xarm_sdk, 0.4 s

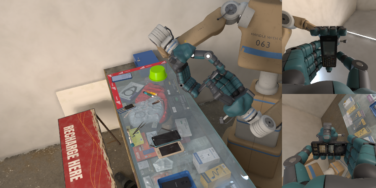R 552 -196 397, 8 82 -57, 28 -56 -78, 118, tips 0 -72 181, 43 71 184, 14 71 184, -14 71 184, -43 71 184. L 554 -169 387, -12 -82 56, 95 6 30, 51, tips 0 39 180, 43 -37 183, 14 -37 183, -14 -37 183, -43 -37 183. Camera 1428 85 1037, -65 -46 -61, -50 86 -12
right.set_servo_cartesian([552.2, -196.4, 396.6, -126.0, -15.9, 5.7])
right.set_gripper_position(641)
right.move_thumb(0.0, -72.3, 180.9)
right.move_index(42.7, 71.4, 183.8)
right.move_middle(14.2, 71.5, 183.8)
right.move_ring(-14.2, 71.5, 183.8)
right.move_little(-42.7, 71.4, 183.8)
left.set_servo_cartesian([553.6, -169.3, 387.3, 28.0, 50.9, -63.9])
left.set_gripper_position(275)
left.move_thumb(0.0, 39.4, 180.2)
left.move_index(42.7, -37.0, 183.3)
left.move_middle(14.2, -37.0, 183.3)
left.move_ring(-14.2, -37.0, 183.3)
left.move_little(-42.7, -37.0, 183.3)

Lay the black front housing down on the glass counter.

right.set_servo_cartesian([552.3, -196.7, 396.0, -126.0, -15.9, 5.7])
right.set_gripper_position(559)
right.move_thumb(0.0, -54.1, 182.0)
right.move_index(42.7, 63.8, 184.8)
right.move_middle(14.2, 63.8, 184.8)
right.move_ring(-14.2, 63.8, 184.8)
right.move_little(-42.7, 63.7, 184.8)
left.set_servo_cartesian([553.6, -168.9, 387.8, 27.9, 50.8, -64.0])
left.set_gripper_position(328)
left.move_thumb(0.0, 46.2, 180.2)
left.move_index(42.7, -43.5, 183.2)
left.move_middle(14.2, -43.5, 183.2)
left.move_ring(-14.2, -43.5, 183.2)
left.move_little(-42.7, -43.5, 183.2)
